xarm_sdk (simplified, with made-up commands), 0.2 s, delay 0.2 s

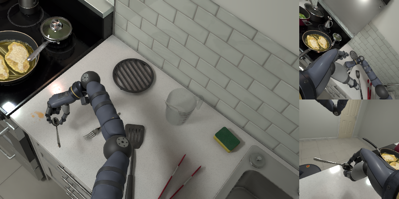R 579 -74 1038, -42 18 -89, 3 98 19, 13, tips 15 27 124, 15 66 125, 7 45 63, -10 42 56, -22 42 51. L 540 113 1337, -11 -95 -29, -97 4 25, 96, tips 15 12 123, 21 -106 124, 4 -106 125, -13 -107 122, -28 -104 102. Camera -71 -250 2300, 50 -14 -85, -7 -99 12
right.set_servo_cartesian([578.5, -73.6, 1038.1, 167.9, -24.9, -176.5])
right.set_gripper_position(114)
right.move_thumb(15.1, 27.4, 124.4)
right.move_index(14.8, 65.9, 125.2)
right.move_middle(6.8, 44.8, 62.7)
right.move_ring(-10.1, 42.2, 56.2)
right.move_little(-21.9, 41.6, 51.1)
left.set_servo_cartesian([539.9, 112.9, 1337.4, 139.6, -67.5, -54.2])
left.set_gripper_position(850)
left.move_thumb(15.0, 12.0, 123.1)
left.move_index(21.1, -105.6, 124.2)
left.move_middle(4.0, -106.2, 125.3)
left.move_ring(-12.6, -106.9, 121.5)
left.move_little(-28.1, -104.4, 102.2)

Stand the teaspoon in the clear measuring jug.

right.set_servo_cartesian([574.0, -126.6, 1078.0, 151.6, -27.4, -177.9])
right.set_gripper_position(1)
right.move_thumb(16.4, 48.1, 118.5)
right.move_index(17.9, 46.3, 119.0)
right.move_middle(6.8, 44.7, 62.4)
right.move_ring(-10.5, 41.8, 56.6)
right.move_little(-21.6, 41.9, 51.3)
left.set_servo_cartesian([539.8, 112.4, 1337.3, 139.7, -67.5, -54.2])
